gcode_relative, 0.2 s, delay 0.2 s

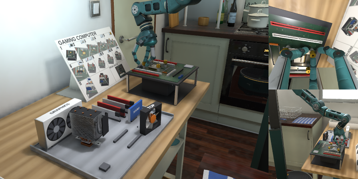R 437 -344 142, 11 -9 -99, 63 -76 14, 31, tips 0 -24 152, 21 12 152, -20 12 152. Base. Camera 487 759 488, 0 -91 -41, -100 0 0

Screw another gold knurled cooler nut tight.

G91 G1 X0.0 Y-0.7 Z0.1 A0.7 B3.5 C22.8 S31.0
M100 (base) -0.1 0.0 -0.1
